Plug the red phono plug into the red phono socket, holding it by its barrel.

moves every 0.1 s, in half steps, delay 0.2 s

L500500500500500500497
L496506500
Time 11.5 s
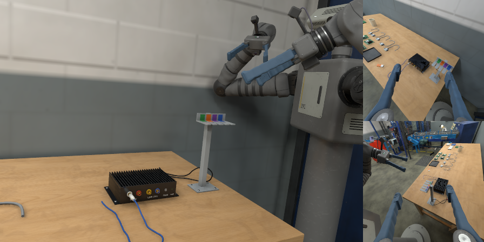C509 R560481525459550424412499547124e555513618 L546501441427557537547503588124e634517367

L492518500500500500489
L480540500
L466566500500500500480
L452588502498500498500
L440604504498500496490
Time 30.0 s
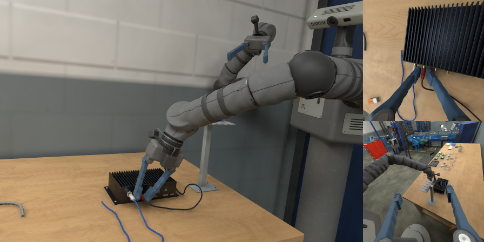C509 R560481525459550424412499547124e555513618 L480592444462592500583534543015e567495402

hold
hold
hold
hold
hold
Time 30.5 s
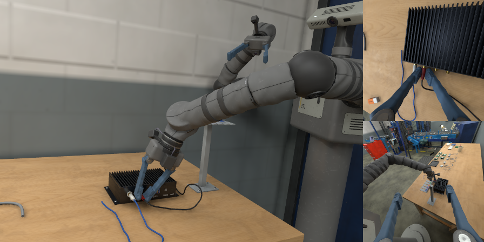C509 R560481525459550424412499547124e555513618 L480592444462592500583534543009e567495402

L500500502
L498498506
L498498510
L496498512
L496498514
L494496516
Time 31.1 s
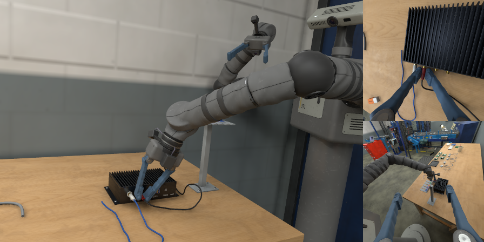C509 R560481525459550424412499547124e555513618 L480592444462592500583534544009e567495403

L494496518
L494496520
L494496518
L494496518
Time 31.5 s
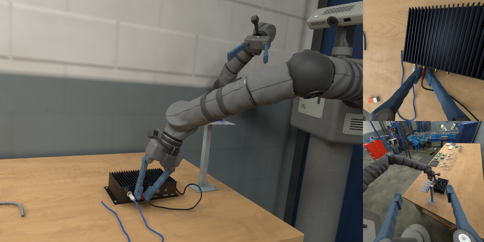C509 R560481525459550424412499547124e555513618 L479592444462593499583534544009e567495403

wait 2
L498498508
L502502498
L502502496
hold
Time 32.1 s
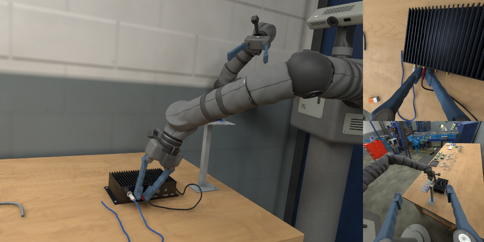C509 R560481525459550424412499547124e555513618 L479592445462593499583534544009e566495403

L502502498
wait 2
L500502500
L500500500500500500510
L500500500500500500507
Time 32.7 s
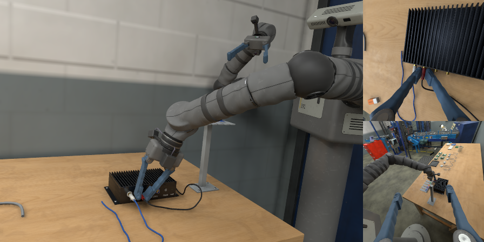C509 R560481525459550424412499547124e555513618 L479592445462592500583535543009e567495402

hold
hold
hold
L502490502
L506476500500500500508
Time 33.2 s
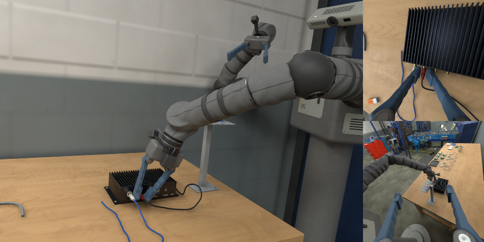C509 R560481525459550424412499547124e555513618 L479592444462592500583534544016e567495402

R500500500 L512456500
L520438500500500498533
L528416500
L534400500500500500540
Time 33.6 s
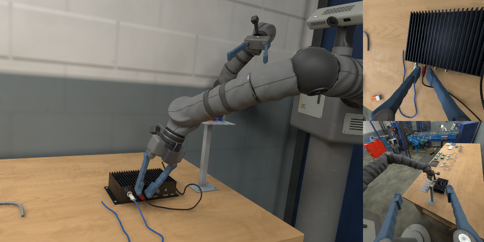C509 R560481525459550424412499547124e555513618 L480588444461592500583535544016e568493401

L538394500500500500527
L536402500500500500519e532438480
L528424502
L518448500
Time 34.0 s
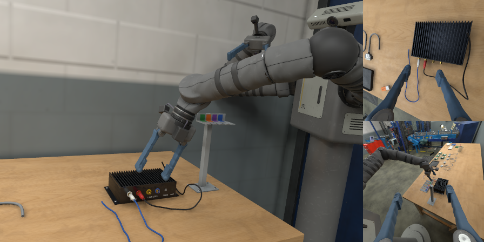C509 R560481525459550424412499547124e555513618 L486570444461592500583535543077e573484396

L510472500
L504488500500500498500
hold
hold
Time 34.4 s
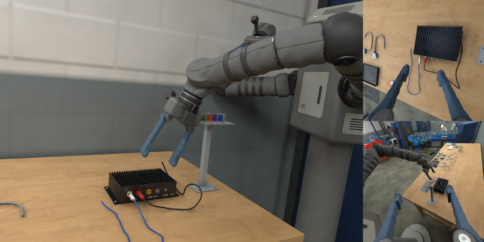C509 R560481525459550424412499547124e555513618 L490561444461592500583535543080e577477394

hold
hold
hold
hold
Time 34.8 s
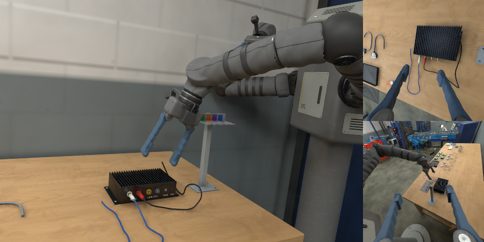C509 R560481525459550424412499547124e555513618 L490561444462592500583534543080e577477394

hold
hold
hold
hold
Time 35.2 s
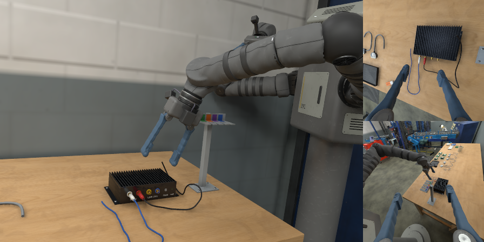C509 R560481525459550424412499547124e555513618 L490561444462592500583534543080e577477394

done
